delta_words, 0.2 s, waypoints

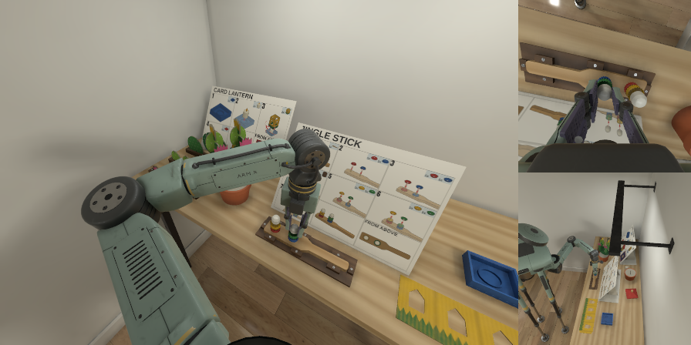R 100 469 353, 0 100 0, -94 0 35, 23. Base. Camera 546, 0 62 78, 100 0 0

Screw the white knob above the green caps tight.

R right 0 cw 9 close 10 B500500500
